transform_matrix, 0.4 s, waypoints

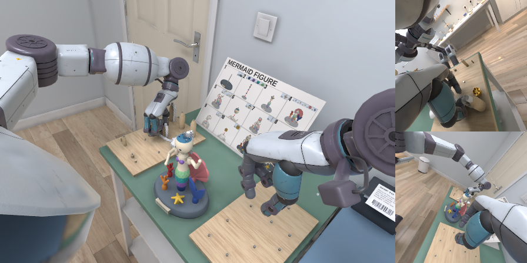R 517 -59 273, 0 0 -100, 19 98 0, 7, tips 21 39 153, 24 78 155, 9 54 93. L 664 457 22, -2 -17 -98, 94 33 -7, 6, tips 24 -40 133, 27 -77 136, 9 -55 93. Camera 239 -167 609, 57 56 -60, 74 -67 8
right matrix: -0.983 0.185 0.003 0.517 0.185 0.983 -0.003 -0.059 -0.003 -0.003 -1.000 0.273; gripper: 0.007; thumb: 0.021 0.039 0.153; index: 0.024 0.078 0.155; middle: 0.009 0.054 0.093
left matrix: -0.341 0.940 -0.016 0.664 0.927 0.333 -0.172 0.457 -0.156 -0.074 -0.985 0.022; gripper: 0.006; thumb: 0.024 -0.040 0.133; index: 0.027 -0.077 0.136; middle: 0.009 -0.055 0.093

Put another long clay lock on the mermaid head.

right gripper: 0.006; thumb: 0.022 0.039 0.153; middle: 0.009 0.054 0.092
left matrix: -0.340 0.940 -0.014 0.664 0.927 0.333 -0.173 0.457 -0.158 -0.072 -0.985 0.012; gripper: 0.005; index: 0.027 -0.076 0.136; middle: 0.009 -0.054 0.093
